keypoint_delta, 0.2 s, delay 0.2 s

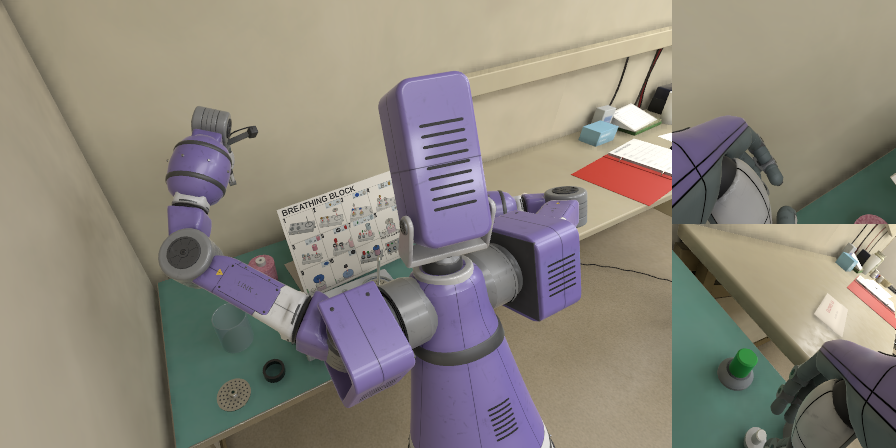R 334 840 928, 0 100 0, 70 0 71, 21, tips 15 28 124, 24 64 125, 6 65 125, -10 40 65. L -310 487 844, 0 100 0, 43 0 -91, 12, tips 17 -28 106, 17 -66 108, 6 -43 74, -10 -41 66. Base. Camera 910, -4 61 79, 100 7 0

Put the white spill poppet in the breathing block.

R500530502496499497503499503t500499501i500502500m500501501r500500500 L500500500t500501500i500501500m500500500r500500499 B500500500
